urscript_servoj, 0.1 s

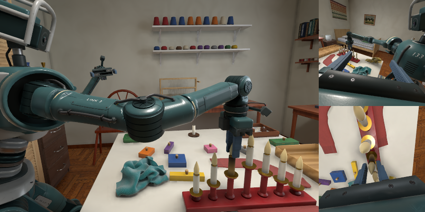R joints 73 64 -56 56 -107 101 -154, 481 -580 951, 0 0 -100, -62 -79 0, 27. L joints 53 28 -12 100 -50 88 -41, 391 106 1208, -31 -95 -7, -94 32 -10, 110. Torso joints 363. Base. Camera -21 -784 1206, 66 72 -20, 73 -68 -3
servoj([1.2745, 1.1231, -0.9729, 0.9847, -1.8593, 1.7685, -2.6810]) # right
rq_move(192) # right
servoj([0.9239, 0.4937, -0.2039, 1.7524, -0.8795, 1.5443, -0.7240]) # left
rq_move(0) # left
set_torso([0.363])
set_base([0.000, 0.000, 0.0000])

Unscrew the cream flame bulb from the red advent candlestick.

servoj([1.2622, 1.1212, -0.9513, 0.9876, -1.8705, 1.7732, -2.2504]) # right
set_base([0.000, 0.000, -0.0001])
